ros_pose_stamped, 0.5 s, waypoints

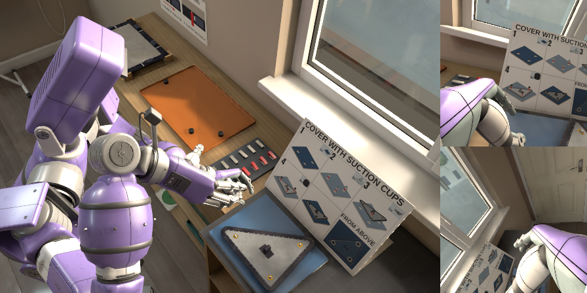R 438 -141 568, 45 67 -59, 68 -68 -25, 96, tips 15 -12 123, 21 106 124, 4 106 125, -13 107 122. L 517 95 99, 58 -45 -68, -62 -79 0, 21, tips 15 -22 124, 15 -72 126, 6 -43 74, -10 -40 66. Base. Camera 448 -602 1195, -1 64 -77, 100 0 -1
right_pose: {position: {x: 0.4376, y: -0.1408, z: 0.5682}, orientation: {x: -0.843, y: -0.288, z: -0.363, w: 0.274}}
right_gripper: {position: 0.0960}
right_thumb: {thumb_x: 0.0149, thumb_y: -0.0120, thumb_z: 0.1231}
right_index: {index_x: 0.0211, index_y: 0.1056, index_z: 0.1242}
right_middle: {middle_x: 0.0039, middle_y: 0.1063, middle_z: 0.1253}
right_ring: {ring_x: -0.0125, ring_y: 0.1067, ring_z: 0.1216}
left_pose: {position: {x: 0.5171, y: 0.0947, z: 0.0987}, orientation: {x: 0.867, y: -0.298, z: 0.378, w: 0.130}}
left_gripper: {position: 0.0210}
left_thumb: {thumb_x: 0.0146, thumb_y: -0.0215, thumb_z: 0.1244}
left_index: {index_x: 0.0150, index_y: -0.0719, index_z: 0.1256}
left_middle: {middle_x: 0.0061, middle_y: -0.0431, middle_z: 0.0743}
left_ring: {ring_x: -0.0100, ring_y: -0.0403, ring_z: 0.0660}
base: {forward: 0.0000, left: 0.0000, turn_left: 0.000}

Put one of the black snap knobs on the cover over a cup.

right_pose: {position: {x: 0.4377, y: -0.1408, z: 0.5678}, orientation: {x: -0.843, y: -0.288, z: -0.363, w: 0.274}}
left_pose: {position: {x: 0.4510, y: 0.2816, z: 0.0978}, orientation: {x: 0.905, y: -0.165, z: 0.386, w: 0.069}}
left_gripper: {position: 0.0212}
left_thumb: {thumb_x: 0.0147, thumb_y: -0.0213, thumb_z: 0.1244}
left_index: {index_x: 0.0149, index_y: -0.0724, index_z: 0.1256}
left_middle: {middle_x: 0.0060, middle_y: -0.0431, middle_z: 0.0744}
left_ring: {ring_x: -0.0100, ring_y: -0.0403, ring_z: 0.0661}
base: {forward: 0.0000, left: -0.0002, turn_left: 0.000}
